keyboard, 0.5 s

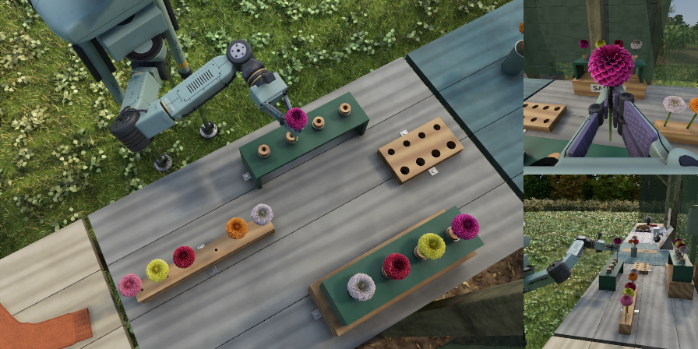R 37 958 501, 57 14 -81, -82 0 -58, 4. Base. Camera 1212, -5 93 36, 100 5 0

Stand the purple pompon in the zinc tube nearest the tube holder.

> d94 w79 e4 z2
